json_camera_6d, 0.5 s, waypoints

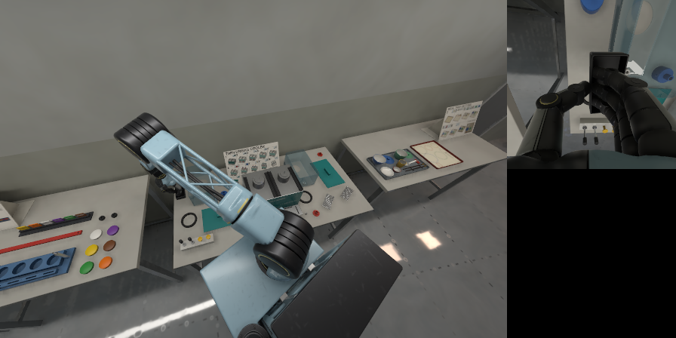R -515 142 1136, 7 60 80, 95 -29 13, 0, tips 0 -12 175, 30 7 178, 0 8 178, -30 9 178. Base. Camera 1158, 0 -63 -78
{"arm": {"position": [-0.515, 0.142, 1.136], "rotation": [-0.306, -0.749, 0.588, 0.949, -0.289, 0.127], "gripper": 0.000, "thumb": [0.000, -0.012, 0.175], "index": [0.030, 0.007, 0.178], "middle": [0.000, 0.008, 0.178], "ring": [-0.030, 0.009, 0.178]}, "base": [0.000, 0.000, 0.000]}

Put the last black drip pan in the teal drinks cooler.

{"arm": {"position": [-0.360, 0.119, 1.061], "rotation": [-0.587, -0.634, 0.503, 0.807, -0.511, 0.296], "gripper": 0.000, "thumb": [0.000, 0.014, 0.161], "index": [0.030, -0.007, 0.171], "middle": [0.000, -0.005, 0.171], "ring": [-0.030, -0.004, 0.171]}, "base": [0.000, 0.000, 0.000]}
